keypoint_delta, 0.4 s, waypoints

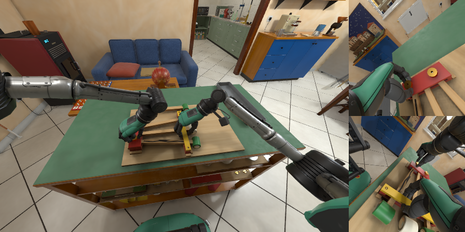R 57 432 319, -5 100 -1, -99 -5 -15, 18, tips 14 32 124, 23 64 125, 6 64 125, -10 43 56, -22 42 51. L -162 415 286, -4 100 -1, 98 4 20, 19, tips 16 -30 124, 24 -63 125, 6 -64 125, -10 -43 56, -22 -42 51. Base. Head -8 37. Camera 485, 1 71 71, 100 -2 0

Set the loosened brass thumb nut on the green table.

R500500500486499498515501502t501511497i500494499m500495498r500500500l500500500 L498486499485500496515501505t500491498i499504499m500505498r500500499l500500500 B500500500
